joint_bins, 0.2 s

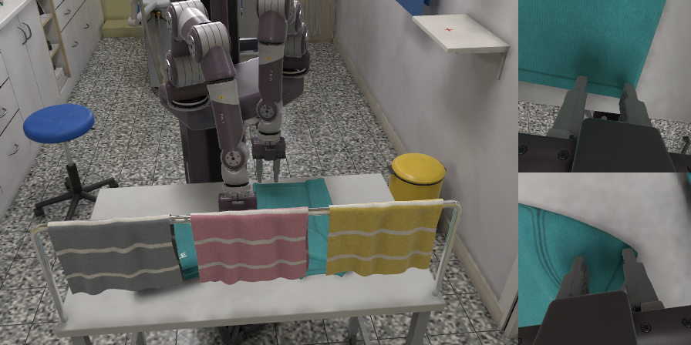R joints 10 20 61 77 -61 8 80, 470 -288 836, 29 -17 -94, -51 -86 0, 40. L joints -48 48 1 125 -91 0 108, 294 -72 843, 7 -8 -99, -51 -86 4, 38. Torso joints 723. Base. Camera 1277 -783 1696, -68 47 -57, 57 82 -1

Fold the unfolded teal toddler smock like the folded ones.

128 128 128 128 128 128 128 108 116 153 94 139 164 134 104 95 128 128 128 128
